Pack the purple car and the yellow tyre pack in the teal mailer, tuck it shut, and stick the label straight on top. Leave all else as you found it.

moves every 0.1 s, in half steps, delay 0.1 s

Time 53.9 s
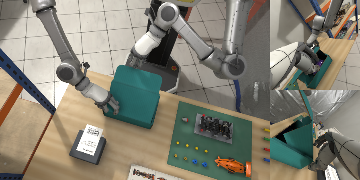C565 R486701322519594472586470459069t512508634i525594636m507594635r489543572e429612412 L518673364492599492569511572013t516464635i526435635m507436635r489456571e614662355

L508540510474500525500
Ri501499500 L506542505474500525500m500497502
L504544501473500527500e554546539
L503548497473500527500m500495502e556542540
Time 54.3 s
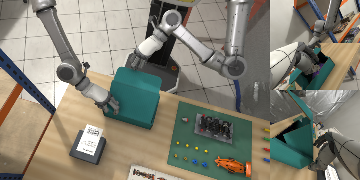C565 R486701322519594471586470459069t512508634i525594636m507594635r489543572e429612412 L518681365475593474564536567012t516464635i526435635m507438634r489456571e623673362

L501548496474500525500
L501546493476500524500m500494502
Ri501498499 L499544489478500521500m500494502
L497540486482502519500m500493502
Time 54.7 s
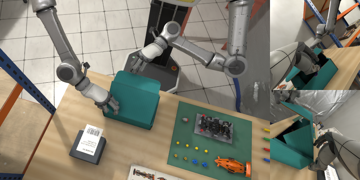C565 R486701322519594471586470459069t512508634i525594636m507594635r489543572e429612412 L517690363459580456555560558012t516464635i526435635m507437634r489456571e633682371

L496536483485502516500e522514520
L495534479488500513500m500494502e513508512
L495534473489500512500e506504508
Ri502497501 L493530469492500509500m500495502
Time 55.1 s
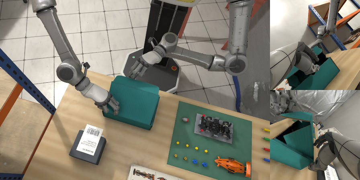C565 R486701322519594471586470459069t512508634i525594635m507594635r489543572e429612412 L516697360450569448548572550013t516464635i526435635m507435635r489456571e638686377

L491526465
L491520462
L491514465
L495508479
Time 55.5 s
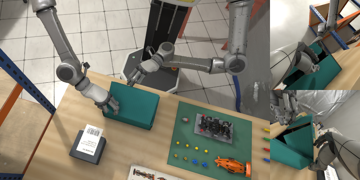C565 R486700321519594471586470459069t512508634i525594635m507594635r489543572e429612412 L513703353448565445545576547013t516464635i526435635m507434635r489456571e638686377

Lm500496502
Ri502497501
Lm500498501
R503500506i502497500 Lm500499500
R505492513500502503500 L501498499
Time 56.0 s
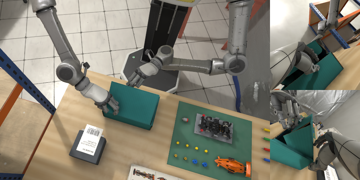C565 R486700321519594471586470459069t512508634i525594636m507594635r489543572e429612412 L513704350448565445545576547014t516464635i526435635m507432637r489456571e637686376

R507482522 Lm500499500
R509472535i502498500 Lm500499500
R515466543500500500500 Lm501500500
R516470547 Lm501500500
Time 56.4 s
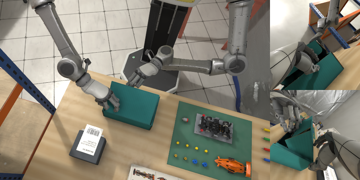C565 R487697325518594471586470458068t512508634i526593635m507594635r489543572e426610416 L513704350448565445545576547014t516464635i526435635m507434636r489456571e637686376

R518478549 Lm500499500
R515490543i501499500
R513502533
R510514525
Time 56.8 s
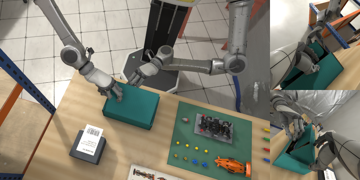C565 R489692334518594470585470457069t512508634i526593635m507594635r489543572e422607423 L513704350448565445545576547012t516464635i526435635m507437634r489456571e637686376

R506514517
R506510511i502498500 Lm500495502
hold
Lt500499499m500493503
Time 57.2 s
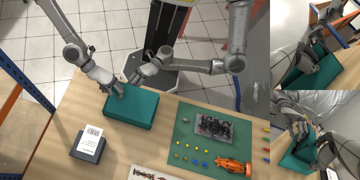C565 R491694337518594470585470457069t512508634i525594635m507594635r489543572e420610425 L513704350448565445545576547012t516464635i526435635m507438634r489456571e637686376

L501496499m500493503
Lm500492503
hold
hold
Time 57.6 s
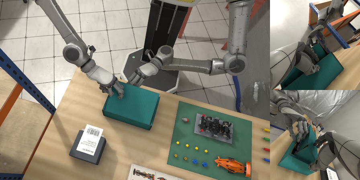C565 R491694338518594470585470457069t512508634i525594635m507594635r489543572e420610425 L513704350448565445545576547012t516464634i526435635m507437635r489456571e637686376

R505510507 L503496503t500501500i500499500m500491502
R508518510 L505496510t499504500i500495500m500487501e500496494
R508524512501500501500i503497501 L509490517t499506500i500494500m499484501
R508528512 L514482521i500495500m499484501
